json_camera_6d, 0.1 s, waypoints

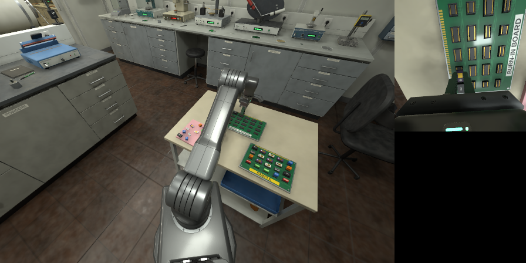R 331 -142 1029, 0 66 75, -54 63 -56, 14. Base. Camera 737, 0 -66 -75
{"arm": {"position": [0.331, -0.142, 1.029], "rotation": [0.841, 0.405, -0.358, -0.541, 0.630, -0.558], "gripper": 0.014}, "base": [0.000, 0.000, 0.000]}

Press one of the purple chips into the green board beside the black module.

{"arm": {"position": [0.328, -0.145, 1.032], "rotation": [0.841, 0.406, -0.357, -0.540, 0.630, -0.557], "gripper": 0.000}, "base": [0.000, 0.000, 0.000]}
